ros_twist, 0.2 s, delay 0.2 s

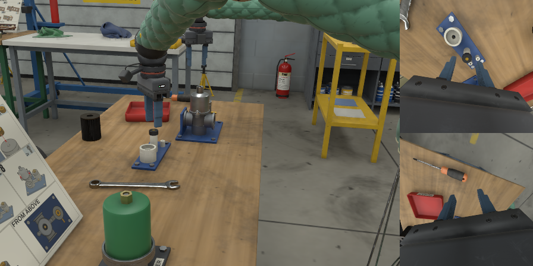R 862 -377 162, 0 0 -100, -76 -65 0, 50. L 818 145 104, 0 0 -100, 73 -68 -1, 47. Camera 399 1098 467, 27 -89 -36, -95 -30 2

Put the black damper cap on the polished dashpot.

right_twist: {linear: {x: 0.002, y: 0.002, z: -0.001}, angular: {x: 0.00, y: 0.00, z: 0.00}}
right_gripper: {position: 0.050}
left_twist: {linear: {x: 0.003, y: -0.001, z: -0.060}, angular: {x: 0.00, y: 0.00, z: 0.00}}
left_gripper: {position: 0.047}
